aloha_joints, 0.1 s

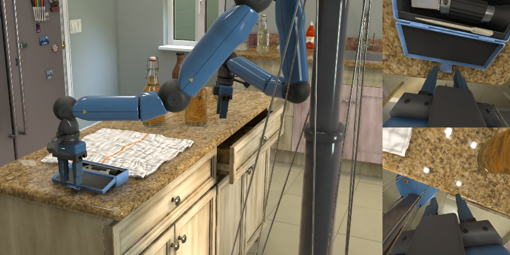R joints 20 -18 128 2 -105 -49, 322 -299 1007, 10 -1 -99, 48 -87 6, 46. L joints 21 31 59 0 -90 -120, 579 410 956, 0 -1 -100, -99 14 0, 41. Torso joints 845. Base. Camera -286 1694 1579, 33 -90 -29, -94 -35 0
[0.373, 0.540, 1.029, 0.004, -1.572, -2.089, 0.44, 0.358, -0.313, 2.241, 0.027, -1.828, -0.855, 0.49, 0.845, 0.000, 0.000, 0.000]

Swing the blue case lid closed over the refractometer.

[0.373, 0.549, 0.958, 0.003, -1.507, -2.092, 0.44, 0.358, -0.314, 2.241, 0.026, -1.828, -0.855, 0.49, 0.845, 0.000, 0.000, 0.000]
